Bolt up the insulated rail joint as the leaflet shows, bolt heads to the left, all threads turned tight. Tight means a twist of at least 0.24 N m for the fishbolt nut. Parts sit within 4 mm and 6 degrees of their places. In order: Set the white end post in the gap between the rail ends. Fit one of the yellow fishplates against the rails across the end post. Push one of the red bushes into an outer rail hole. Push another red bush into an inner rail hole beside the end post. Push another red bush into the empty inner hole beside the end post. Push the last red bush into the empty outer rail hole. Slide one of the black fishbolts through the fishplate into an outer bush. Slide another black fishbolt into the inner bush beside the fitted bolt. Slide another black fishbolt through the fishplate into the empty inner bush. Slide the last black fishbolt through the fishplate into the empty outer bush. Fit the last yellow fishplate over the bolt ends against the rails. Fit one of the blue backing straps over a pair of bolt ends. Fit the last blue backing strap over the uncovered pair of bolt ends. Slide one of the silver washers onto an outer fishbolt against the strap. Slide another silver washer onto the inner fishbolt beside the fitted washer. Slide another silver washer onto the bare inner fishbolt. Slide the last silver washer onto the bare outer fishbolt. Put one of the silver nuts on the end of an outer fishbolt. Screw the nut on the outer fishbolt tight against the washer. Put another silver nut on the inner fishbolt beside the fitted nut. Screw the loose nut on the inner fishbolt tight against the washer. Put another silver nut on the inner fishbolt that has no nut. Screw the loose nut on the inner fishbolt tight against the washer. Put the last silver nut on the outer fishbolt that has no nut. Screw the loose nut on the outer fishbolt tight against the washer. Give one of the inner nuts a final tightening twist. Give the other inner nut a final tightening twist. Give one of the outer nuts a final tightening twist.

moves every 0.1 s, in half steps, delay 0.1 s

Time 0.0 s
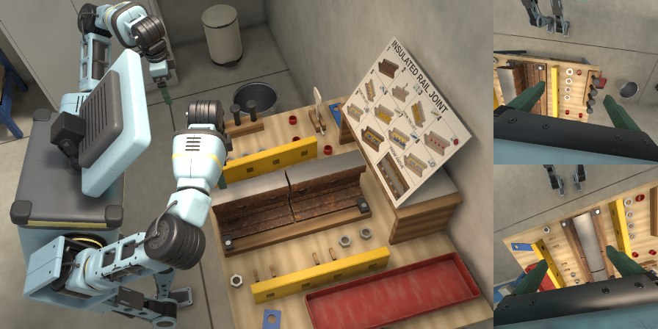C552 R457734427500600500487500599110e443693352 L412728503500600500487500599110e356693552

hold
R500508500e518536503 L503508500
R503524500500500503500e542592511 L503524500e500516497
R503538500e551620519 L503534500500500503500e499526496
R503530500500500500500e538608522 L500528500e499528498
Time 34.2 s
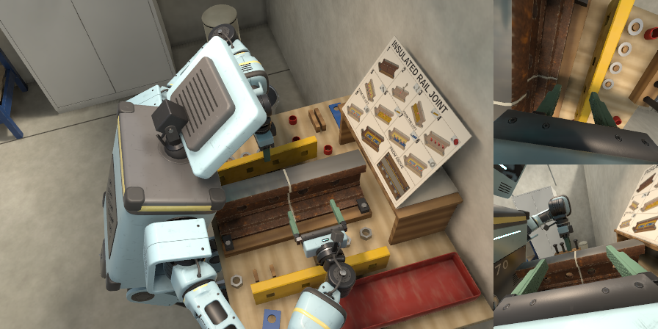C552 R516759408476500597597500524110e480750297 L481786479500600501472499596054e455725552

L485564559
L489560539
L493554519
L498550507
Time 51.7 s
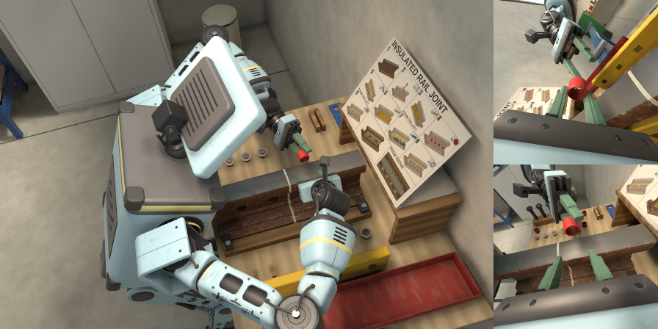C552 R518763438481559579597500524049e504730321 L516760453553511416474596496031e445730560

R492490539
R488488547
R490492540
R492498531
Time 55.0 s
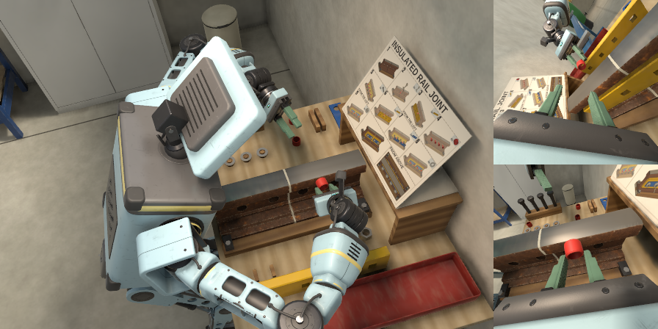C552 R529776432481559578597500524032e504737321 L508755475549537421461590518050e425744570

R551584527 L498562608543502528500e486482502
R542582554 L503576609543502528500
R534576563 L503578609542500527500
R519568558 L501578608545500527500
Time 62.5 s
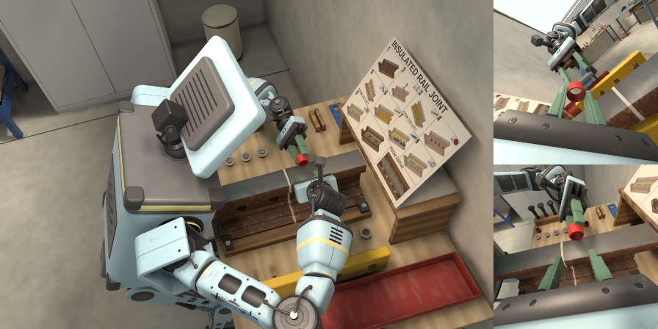C552 R515763437481559578597500524048e503730320 L511762451524500403451586488032e442768558

R500502506
R499504530
R499508554
R496506556
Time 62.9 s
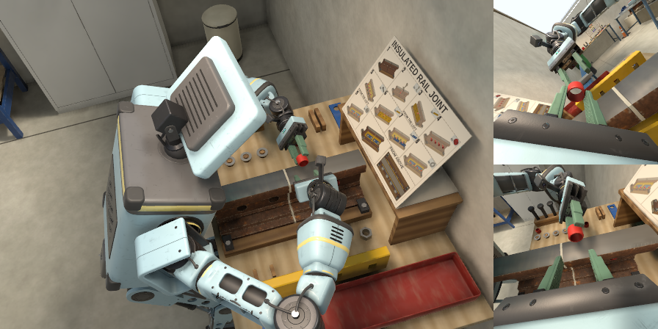C552 R515764439480559579597500524048e504729323 L511762451524500403451586488032e442768558

R493502541
R494500521
hold
hold
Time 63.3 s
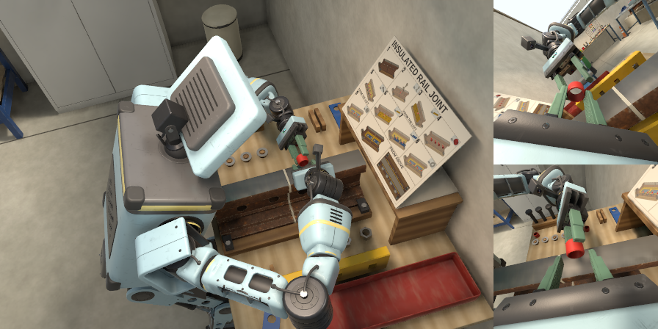C552 R514765449480559578597500524048e508728330 L512762451524500403451586488032e442768558

R500500500500500500469
hold
hold
hold
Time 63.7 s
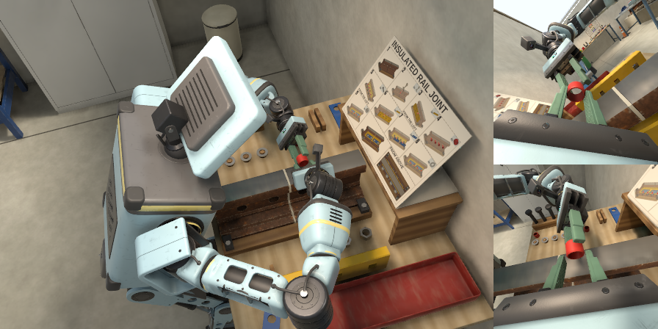C552 R514765449481559579597500524032e508728330 L511762451524500403451586488032e442768558

hold
hold
L501500502500498500523
hold
hold
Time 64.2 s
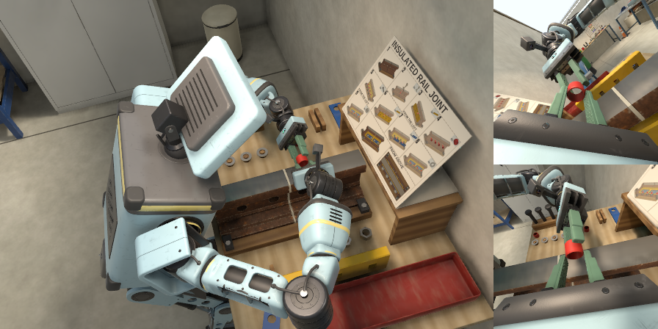C552 R514765449481559578597500524031e508728331 L512762451524500403451586488039e442768558

hold
R506506476 L496500514
R516520433e474524446 L489500542
R522542406e461538425 L487512562513502502500
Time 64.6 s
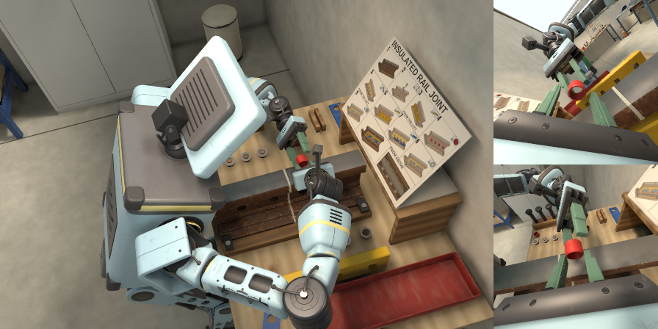C552 R515766445480559578597500524031e506730325 L511762454524500403451586488055e439768560

R522564406e458544428 L491528569532502506500
R516582433 L498540571545500511500
R505598469 L501548571550500515500
R495604510 L502550570552500513500
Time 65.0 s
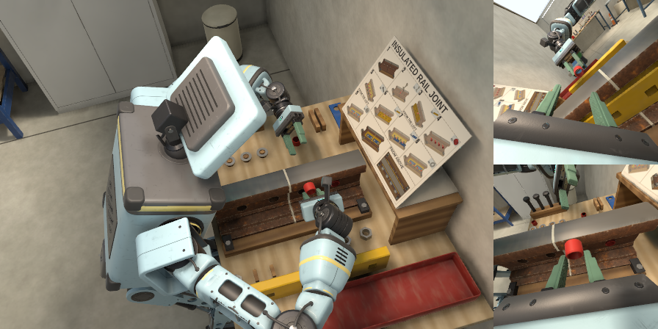C552 R518778429480558579597500524031e500738315 L510768467524521405447585506055e434759565

R487596546 L502548570552500513500
R485584561e537526555 L501548571553500515497
R486570554e532520552 L501548571553500515500
R491546535 L501546571552500513500
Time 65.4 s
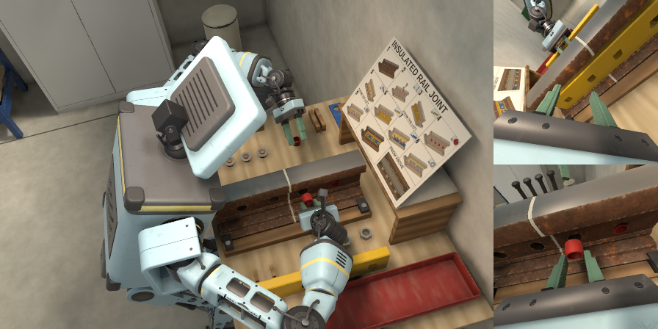C552 R516799436480559578597500525031e505746322 L510778482520558421439571536054e433748567

R496520514 L499546572552502513500e516466494
L499544572552502513500e523466490
L501544574552500513500
L499542575552500513500
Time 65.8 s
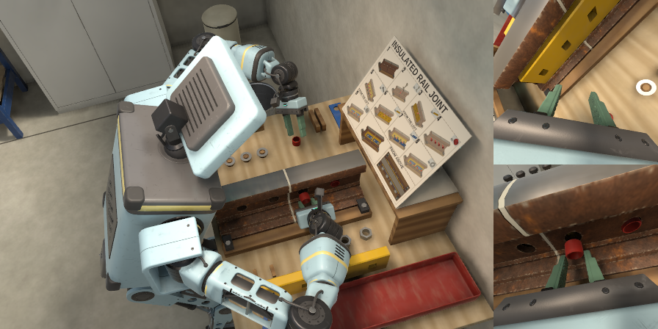C552 R515805440480559578597500524031e508749326 L511789499512585449434545560052e436740565

L499540575552500513500
L498546571552500513500
L500554567547500512500
L500548548533500508500
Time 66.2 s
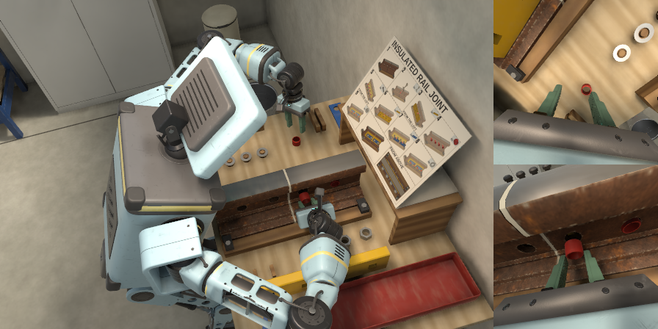C552 R515805440480559578597500524031e508749326 L511798515504599485431513571052e442737563

L500524521
hold
L499500498
hold
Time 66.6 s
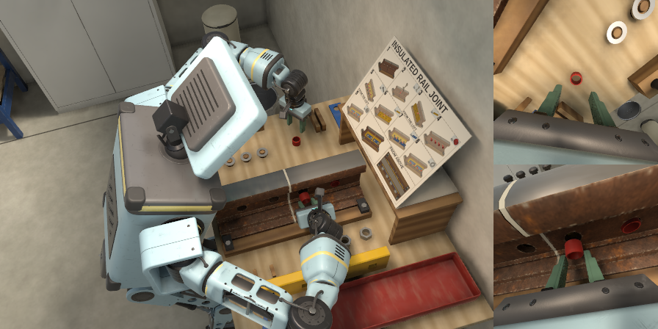C552 R515805440480559578597500524031e508749326 L511804522500600500430500572052e445738561

R500500506 L500520500501500502500
R499500514 L501550502e509514495
R499500520 L503570503e509522495
R496500520 L503568503e509524495
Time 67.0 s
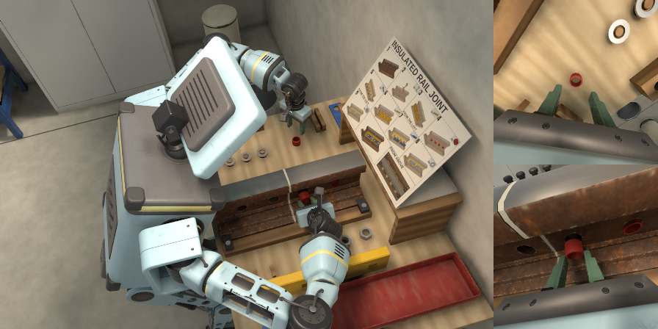C552 R515805442480559578597500524031e508748328 L511809522500600501430499572052e446739561

R496502514 L500558500
L500544500
L501532502
L498516501
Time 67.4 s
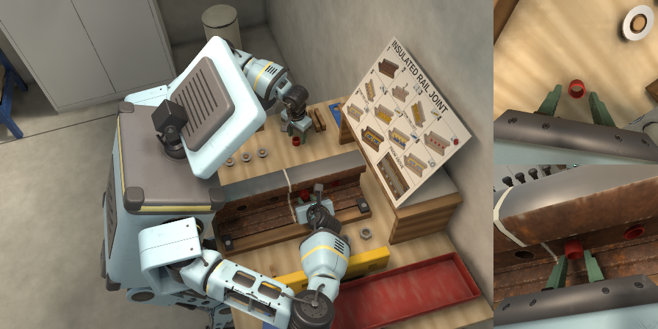C552 R515805444480559578597500524031e509748330 L511822522500600501430499572052e448744559

hold
hold
L500500500500500500466
R499502498500500500500
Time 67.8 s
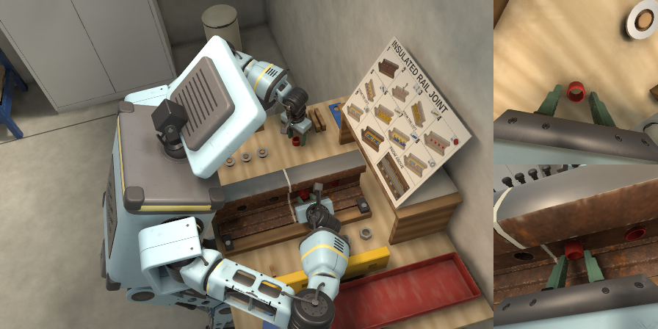C552 R514805445480559579597500524031e510748330 L511824522500600500430500572052e448745559

hold
hold
hold
hold
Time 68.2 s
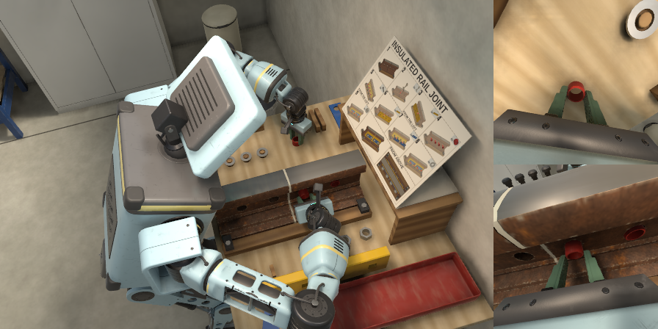C552 R514805445481558579597500524031e509748330 L511824522500600500430500572032e448745559

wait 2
R496502514 L504456480486500496500
R493502525 L508416461472500492500
R493500522 L511412443461500489500
R497500508500500500510 L512432429451500487500
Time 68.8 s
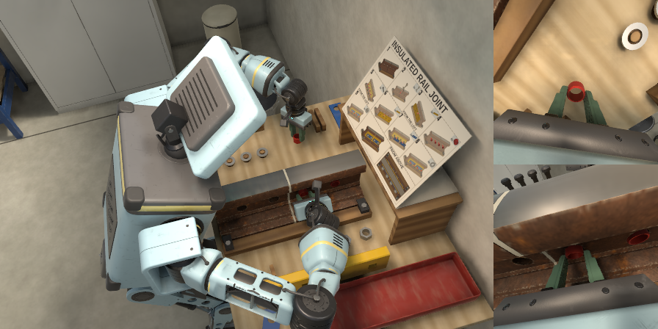C552 R514805448481559579597500524031e511748333 L512812516504599487431512571032e445743561

R498500501500500500508 L514440424446500486500
L514438424446500486500e484510509
L514436424447500485500e485510508
L514436424447500485500
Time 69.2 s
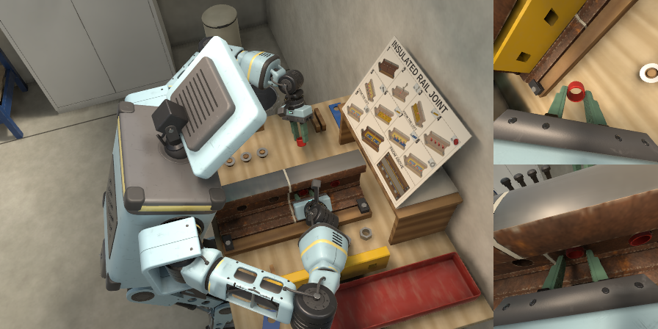C552 R513805448481559578597500524039e511747333 L515799499513586450433545560032e440744564

L513434427446498486500
L512434429446498486500
R505500490 L513434430447500485500
R508500479 L513434430447500485500
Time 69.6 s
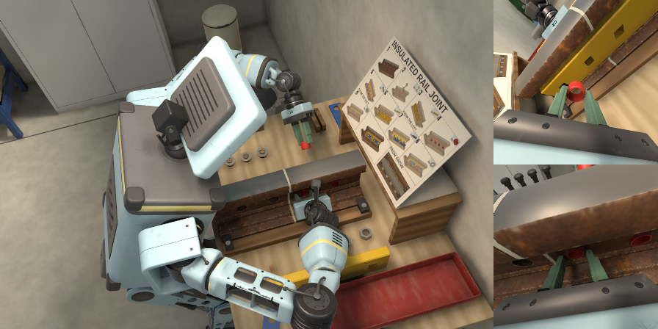C552 R513805448480559578597500524039e511747333 L517784483520558421439571536032e438750564

R512500484 L512432431447500485500
R514500495 L512432431446500486500
R508500509 L510432433446500486500e519558476
R500500516 L510436438451500487500e520558472
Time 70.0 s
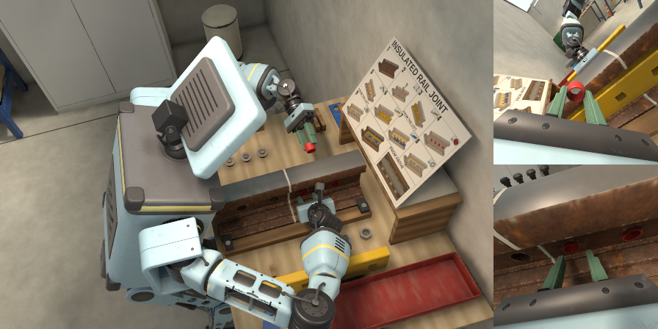C552 R516805445481559579597500524039e510749331 L520769468524520405447585504032e440760562

L505460461469498492500
R500494497
R508458469
R515420444500500500506
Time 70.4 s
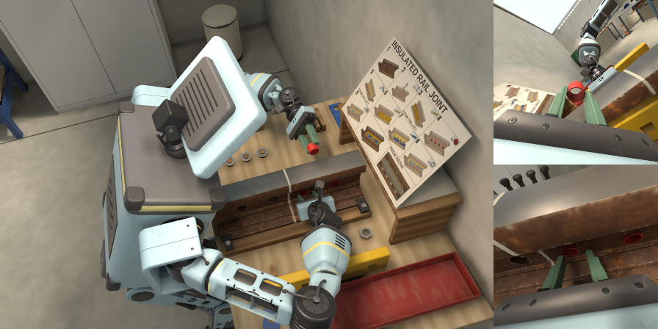C552 R516804446481559578597500524039e511748332 L521762461525500403451586487032e443769558

R514396437e466454440
R511388445500498500507e469452453
R514384458e473454463
R517392474e483460480
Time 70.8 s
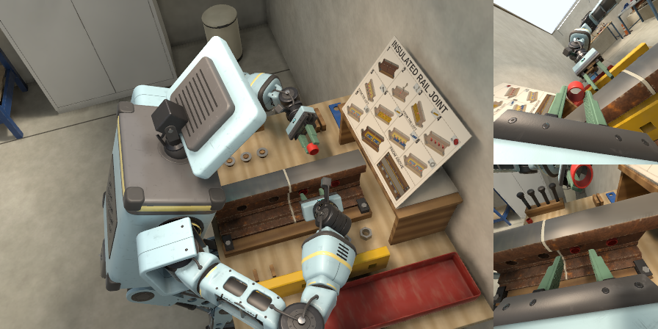C552 R519781433481559579597500524049e504739320 L521762461525501403451586488032e442769558

R530410522500498500500
R535442568
R526470560
R510490523
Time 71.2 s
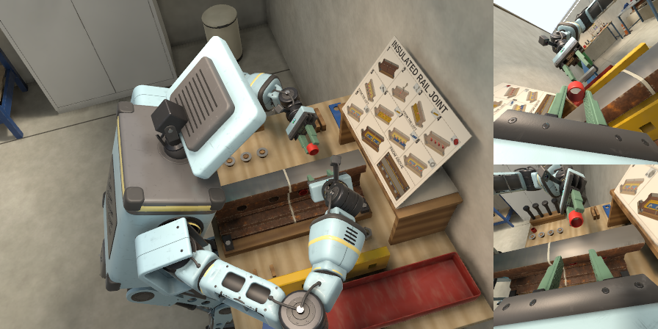C552 R525764440480559578597500525049e506732324 L521762461525501403451586488032e442769558

hold
hold
hold
hold
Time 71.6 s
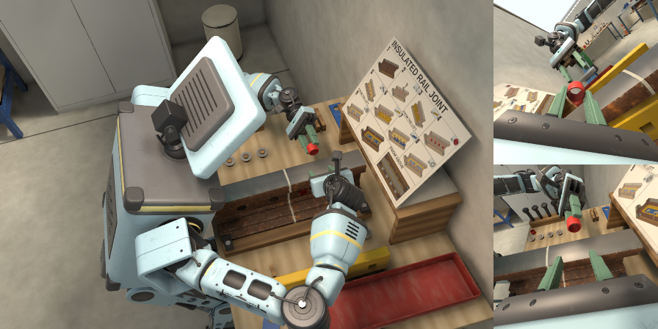C552 R526763441480559578597500525049e507731327 L521762461525501403451586488032e442769558

R501502502 L501500502
R501502502 L501500502
R501502502
hold
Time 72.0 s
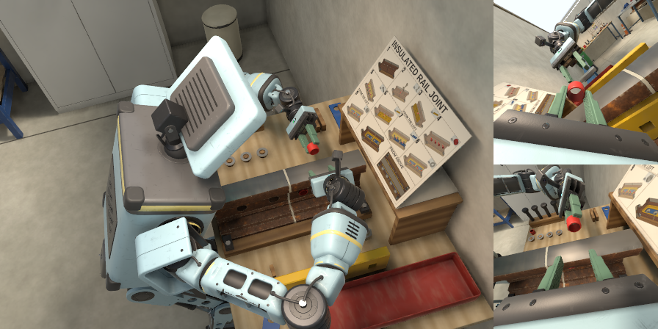C552 R526764441480559578597500525049e507731327 L521762462525501403451586488032e442768558

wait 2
B497500500
B487500500
B474500499
B461500499
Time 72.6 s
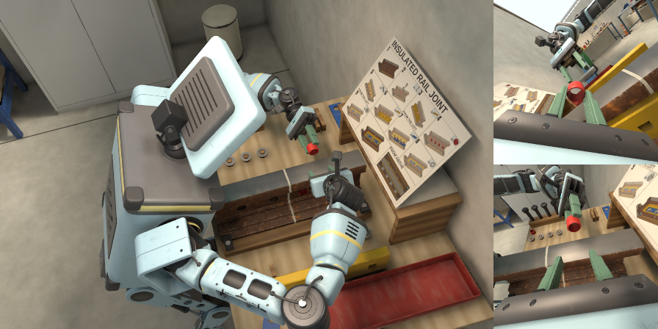C552 R525764441480559578597500525049e505731327 L520763461525501403451586488032e440769557

B450500499
B443500498
B439501498
B439501498
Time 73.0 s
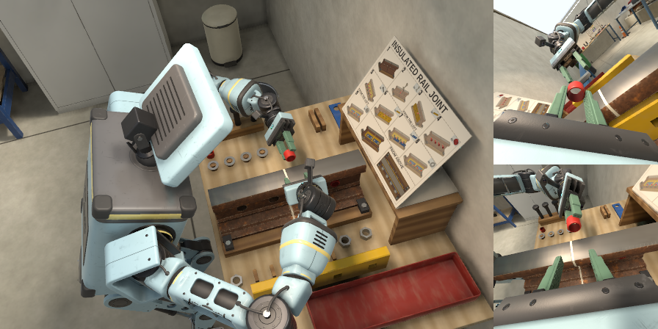C552 R505764435480559578597500525049e485731321 L499762455525501403451586488032e421769552

B442500499
B449500499
B458500499
B469500499
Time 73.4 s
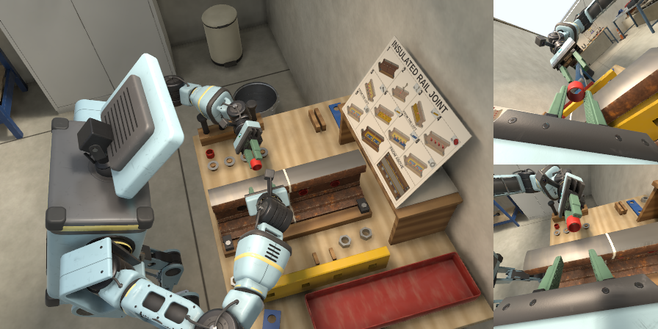C552 R479763429481559579597499524049e460731315 L474762449525501403451586488032e397769546

B482500499
hold
hold
hold
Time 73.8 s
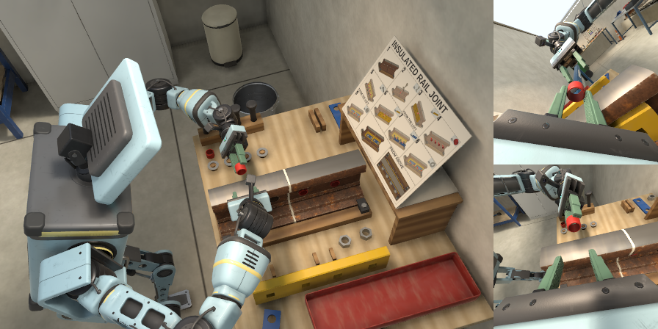C552 R470763426481559579597499524049e451731312 L465762446524501403451586488032e389769544

hold
hold
hold
hold
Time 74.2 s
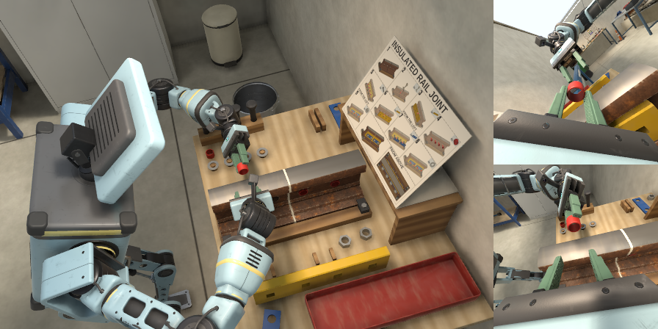C552 R471763426481559579597500524049e451731312 L466762446524501403451586488032e389769544

L509500476
L514500456499500498500
L511500464
hold
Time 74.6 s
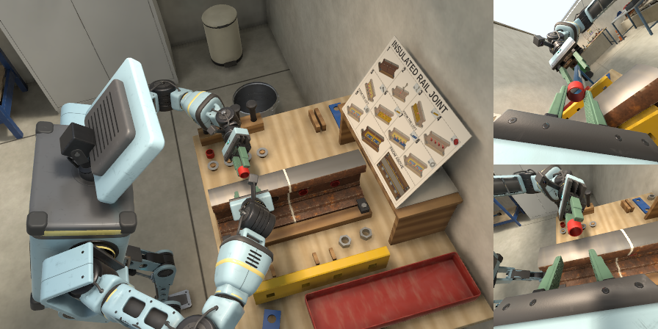C552 R471764426481559579597500524049e451731312 L468762442524500403451587488032e392769541

hold
L498500501
hold
hold
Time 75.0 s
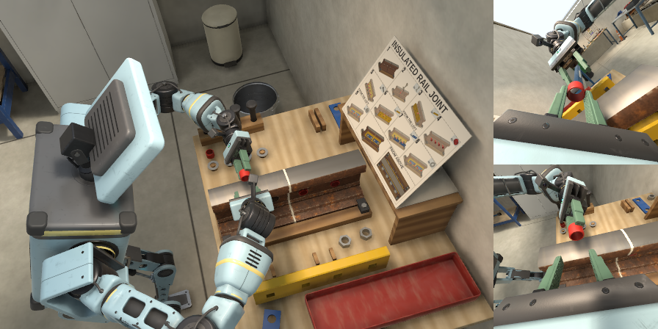C552 R471764426481559579597500524049e451731312 L468762440524500403452587488032e393770541

L499500498
L500500497
hold
hold
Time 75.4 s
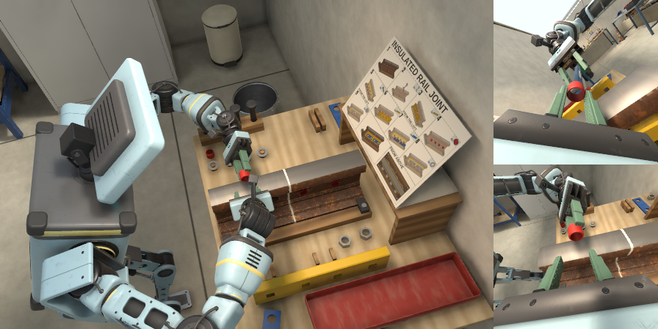C552 R471764426481559579597500524049e451731312 L468762440524500403451587488032e393770540

hold
R499506530
R499512557
R495510558
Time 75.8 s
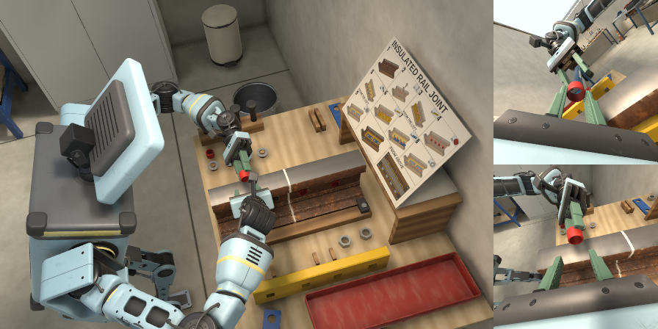C552 R471764430481559579597500524049e452731314 L468762440524500403452587488032e394770540

R493502541
R493500519
hold
hold
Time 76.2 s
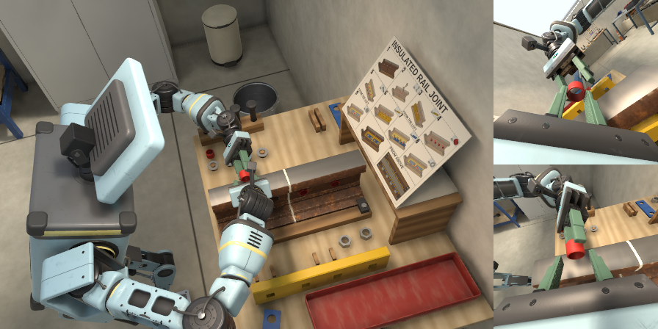C552 R470765438481559579597500524049e456731322 L468762440524500403452587488032e393770540

R500500500500500500469
hold
R500500500
hold
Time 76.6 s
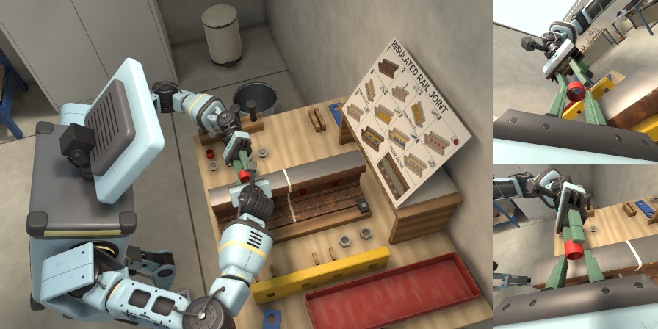C552 R470765438481559579597500524031e456731322 L468762440524500403451587488032e394770540

hold
hold
L501500502500500500523
hold
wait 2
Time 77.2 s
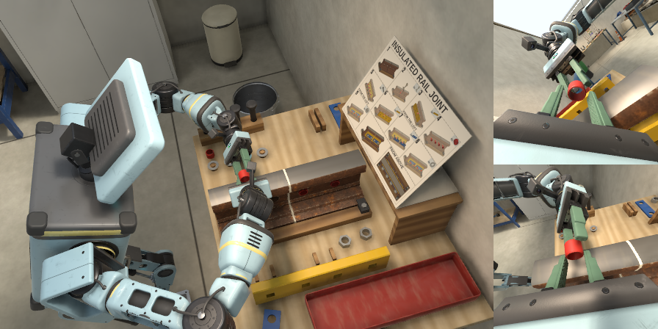C552 R470765438481559579597500524031e456731322 L468762440524500403451587488053e394770540

hold
hold
R511508477 L496500514
R528522435 L489500542
R546542412e477534443 L479510561508496506500
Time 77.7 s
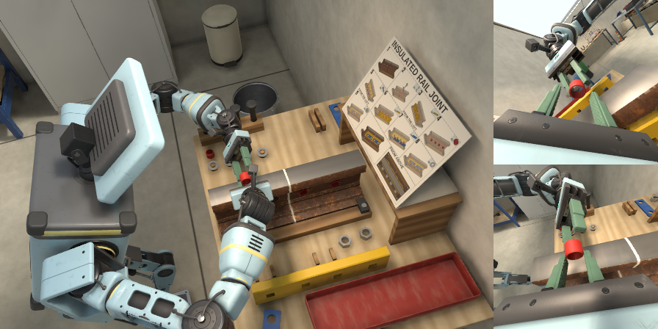C552 R473768431481559578597500524031e454733317 L467762444524500403451587488055e391770542

R557562416 L470524566523490517500
R558580444 L466534567534484524500
R555592481 L463542567538482528500e440414544
R548598522 L462544565539482530500e447416533
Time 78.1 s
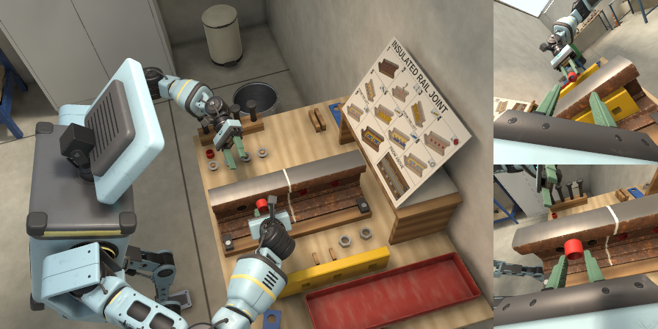C552 R483781419480559579597500524031e452741311 L461768457531521407441581499055e381760550

R537594558 L462542565539482530500
R521584569500502500500 L459544565539482530497
R506570561 L457542567539482530497
R499548541 L457542567538482531500
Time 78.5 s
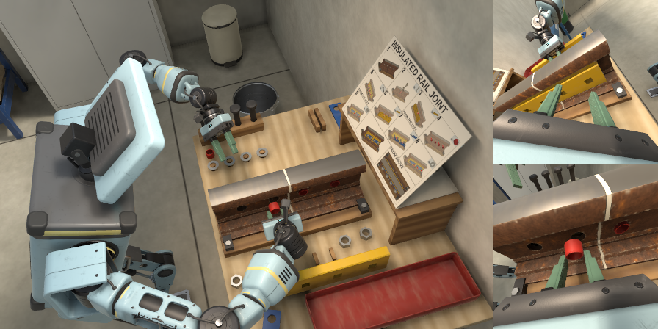C552 R490801430480559579597500524031e457752324 L452778471535554423424564511052e370745556

R497522518 L457542567538482531500
L456542568539482530500
L456540568539482530500
L456538568539482530500e489484502
